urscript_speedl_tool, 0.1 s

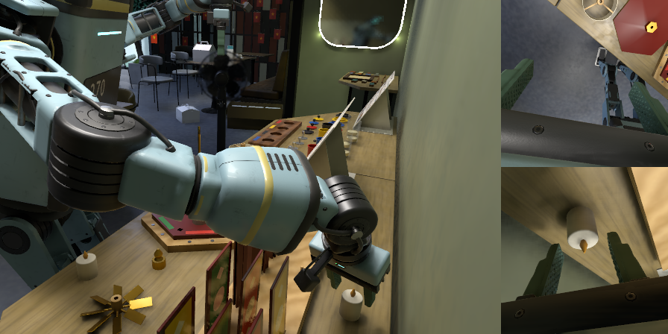R 191 411 485, 28 90 32, -75 0 66, 51. L -92 78 1221, 0 100 0, 6 0 -100, 110. Base. Camera 468, 2 37 93, 100 -4 0

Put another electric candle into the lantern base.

speedl(in_tool([0.033, 0.006, 0.055, 0.00, 0.00, 0.00]), a=5) # right
rq_move(136) # right
speedl(in_tool([0.000, 0.000, 0.000, 0.00, 0.00, 0.00]), a=5) # left
rq_move(0) # left
set_base([0.000, 0.000, 0.00])
